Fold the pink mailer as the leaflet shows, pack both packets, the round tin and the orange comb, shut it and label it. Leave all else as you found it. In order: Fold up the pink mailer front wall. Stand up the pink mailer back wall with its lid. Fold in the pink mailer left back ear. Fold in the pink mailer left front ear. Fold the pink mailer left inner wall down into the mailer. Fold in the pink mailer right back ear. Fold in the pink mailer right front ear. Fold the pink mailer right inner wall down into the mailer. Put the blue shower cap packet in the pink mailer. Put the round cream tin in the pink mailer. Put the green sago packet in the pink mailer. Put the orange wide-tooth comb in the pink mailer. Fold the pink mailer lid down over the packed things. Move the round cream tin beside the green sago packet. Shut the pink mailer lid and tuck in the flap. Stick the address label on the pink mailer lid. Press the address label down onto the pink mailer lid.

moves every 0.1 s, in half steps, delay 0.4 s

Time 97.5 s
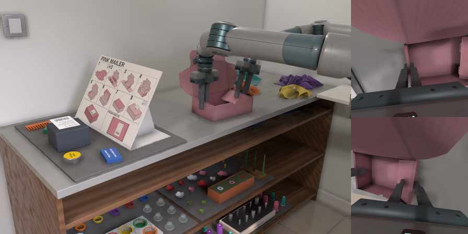C520 R580623644480597487581524553038e677543666 L533627613500600500583500555009e540537531

R508534500523500464500e406500452
R511532502524500466508
R509524502517500476500
hold
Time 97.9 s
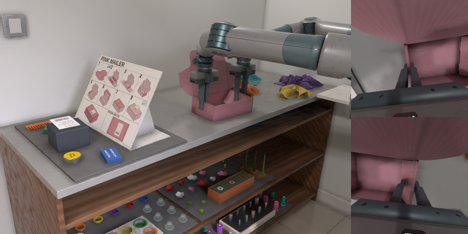C520 R581626644500600500584501555034e662540661 L533627613500600500583500555009e540537531

R506508501502502498500
R509506502497502505490
R509506502494500509500
R509504502492500512490
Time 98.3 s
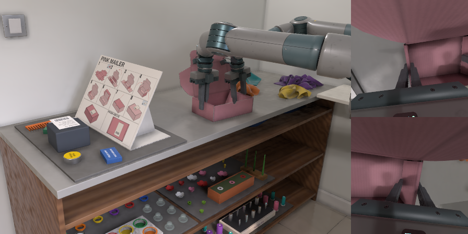C520 R582631644518598512582479554047e649539654 L533627613500600500584500555009e539537530

R511504504494500509490
R511504504493500508490
R509504504497500505490
R507506503498500502490
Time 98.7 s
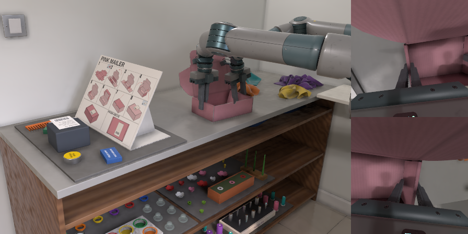C520 R582631645517598511582480553039e650540655 L533627613500600500583500555009e539537530

hold
R504506499502502498491
hold
R504506497503500495504
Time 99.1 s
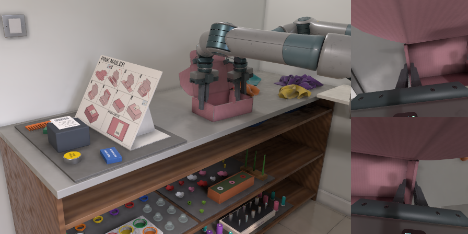C520 R583631645511599507583487554023e656540658 L533627613500600500583500555009e539537530

R504506499503500495500
hold
hold
R502498498500500500500 L502498498500500500500
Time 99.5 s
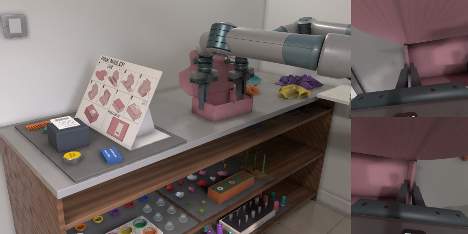C520 R584631646509599506583489554014e657540659 L533627613500600500583500555009e540537531

hold
hold
hold
hold
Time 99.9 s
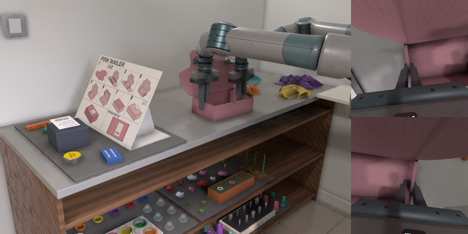C520 R584632646510599507583488554018e657541659 L533627613500600500584500555009e540537531

R502500500502500498500
R502504502503500495491 L502498498
hold
R502504500503502495500
hold
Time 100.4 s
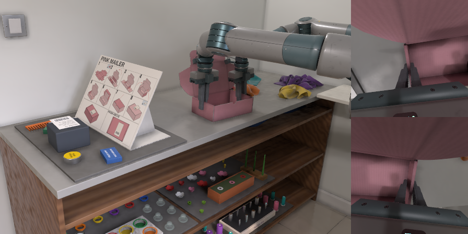C520 R584631645509599506583489554018e658540659 L533627613500600500583500555009e539537530

R504502499505502495495
hold
hold
hold
